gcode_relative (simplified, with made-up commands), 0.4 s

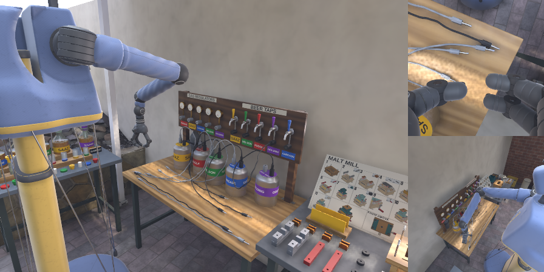R 543 245 199, 0 -3 -100, -40 92 -2, 22, tips 0 -23 158, 15 22 160, -15 21 160. Base. Camera -210 -1355 845, 61 73 -31, 77 -63 2

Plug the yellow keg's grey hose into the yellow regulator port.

G91 G1 X-14.2 Y1.1 Z-34.2 A2.1 B-3.9 C28.9 S21.6
